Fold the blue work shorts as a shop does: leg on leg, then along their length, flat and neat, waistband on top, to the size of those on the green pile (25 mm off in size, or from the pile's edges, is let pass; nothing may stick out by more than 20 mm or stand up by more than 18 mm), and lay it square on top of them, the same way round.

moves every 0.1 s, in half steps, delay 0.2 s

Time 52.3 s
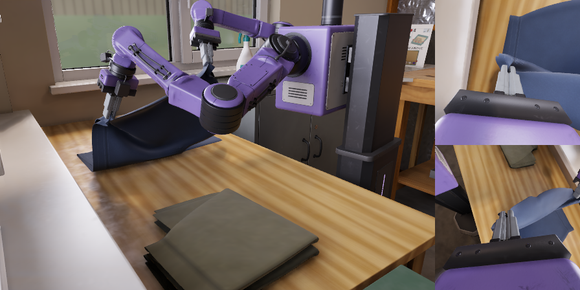C519 R492531543509573433409478464004e564511609 L421561493460591512576525560004e502544436

R506500497 L506498499 B505500505
R510500497 L508500499 B506500507
R513498494500502500500 L510498498 B507500509
R516500496 L510500500500502500500 B508500510
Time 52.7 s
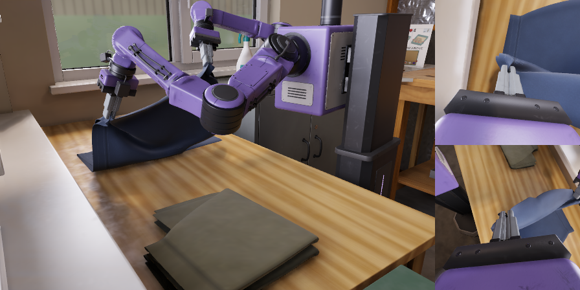C519 R492531543510573432410478463004e562511610 L421561492460591512576525560004e503544436

R518498497500504500500 L512498502 B510500511
R520498499500504502500 L513500506500504500500 B511500512
R522498501500506500500 L514500510500504500500 B512500513
R524500500 L514500512500506500500 B513500515
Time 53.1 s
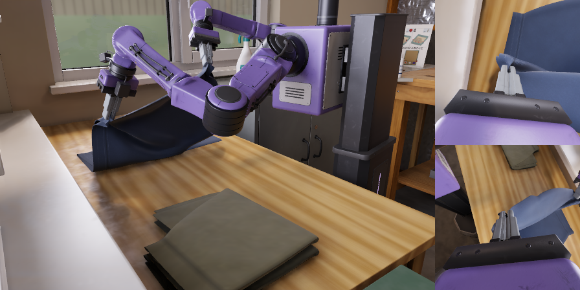C519 R492531541511573432410478462004e559512614 L422561490460591512575525561004e504544435

R526500498500506500500 L516498514500506500500 B515500516
R528500498500506500500 L518500513500506500500 B515500517
R528500500500506500500 L519500515500506500500e505510503 B516500517
R531498501500506500500 L519500517500508500500 B517500519
